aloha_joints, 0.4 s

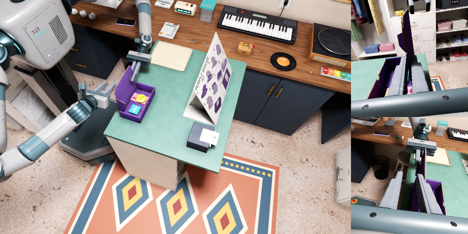R joints 57 55 -70 129 -68 41 -46, 412 -34 229, -14 89 -43, 99 16 0, 30. L joints 40 64 -78 122 -20 21 -110, 435 98 138, 15 -97 -17, -99 -16 0, 8. Torso joints 722. Base. Camera 982 -524 1101, -21 46 -86, 91 42 1
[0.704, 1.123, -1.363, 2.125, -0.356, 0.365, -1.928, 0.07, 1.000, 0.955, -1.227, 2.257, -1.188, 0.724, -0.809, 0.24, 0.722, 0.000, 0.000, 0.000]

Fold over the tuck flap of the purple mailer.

[0.698, 1.122, -1.358, 2.123, -0.352, 0.367, -1.933, 0.04, 1.068, 0.801, -1.307, 2.237, -1.362, 0.661, -0.610, 0.24, 0.723, 0.000, 0.000, 0.000]
